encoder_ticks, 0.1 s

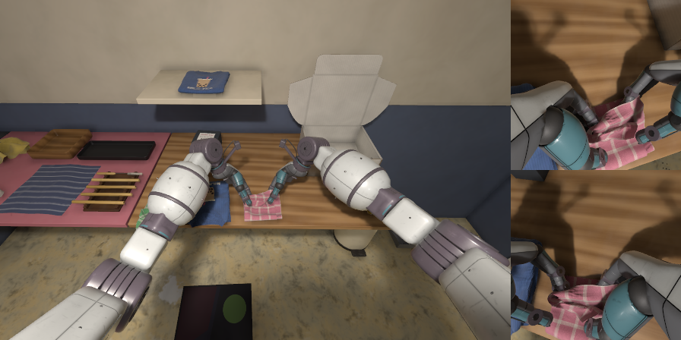R joints 65 27 -54 70 75 -78 48, 733 -59 823, -60 52 -62, 73 3 -68, 27, tips 21 34 153, 30 82 155, 6 80 154. L joints 53 12 -26 72 49 -94 43, 723 25 824, -59 -52 -62, -73 2 68, 27, tips 21 -35 153, 30 -81 155, 6 -81 154. Torso joints 523. Base. Head 0 43. Camera 165 0 1503, 73 0 -68, 0 -100 0
2789,2353,1434,2843,2897,1159,2594,27,21,34,153,30,82,155,6,80,154,2650,2189,1755,2872,2609,983,2538,27,21,-35,153,30,-81,155,6,-81,154,523,0,0,2048,2047,2538

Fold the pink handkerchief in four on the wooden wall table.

2794,2350,1436,2828,2900,1157,2583,27,21,34,153,30,82,155,6,82,154,2659,2188,1757,2857,2610,985,2530,27,21,-35,153,30,-81,155,6,-82,155,523,0,0,2048,2046,2538
